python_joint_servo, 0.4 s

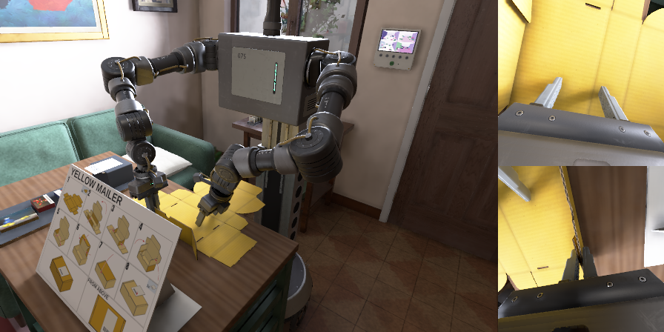R joints 84 16 -113 86 -58 -1 70, 527 -105 49, -1 14 -99, 100 1 -1, 8. L joints 71 20 -108 104 -44 -18 74, 413 18 18, 0 -43 -90, -100 0 0, 70. Torso joints 810. Base. Camera 997 584 629, -73 -51 -46, -58 81 4
right.servo_j([1.467, 0.273, -1.968, 1.499, -1.015, -0.015, 1.220])
right.gripper.move(0.008)
left.servo_j([1.237, 0.352, -1.880, 1.823, -0.766, -0.316, 1.283])
left.gripper.move(0.070)
torso.move(0.810)
base.move(0.000, 0.000, 0.000)

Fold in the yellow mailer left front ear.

right.servo_j([1.526, 0.305, -1.932, 1.573, -1.064, 0.000, 1.262])
right.gripper.move(0.021)
left.servo_j([1.228, 0.348, -1.886, 1.809, -0.762, -0.317, 1.271])
